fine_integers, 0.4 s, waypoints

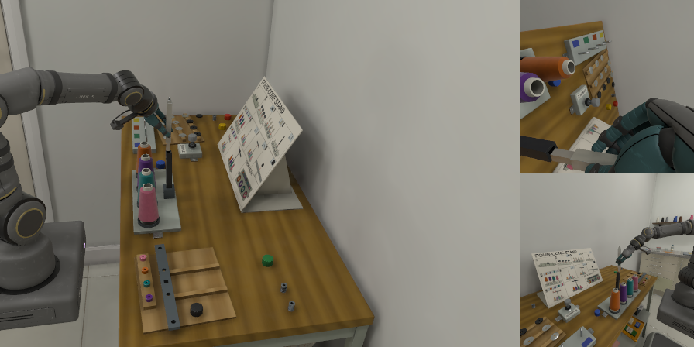R 399 248 218, 57 -1 -82, 1 100 0, 10, tips 13 26 104, 18 49 105, 3 49 105. Base. Camera 314 -892 780, 26 82 -51, 97 -24 10
39904,24803,21777,94,25391,-68,984,1268,2645,10404,1836,4863,10548,333,4915,10540,0,0,0

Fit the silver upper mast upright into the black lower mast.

39923,24900,21610,37,25281,56,0,1367,3300,10221,1794,4428,10412,353,4608,10423,8,1,5
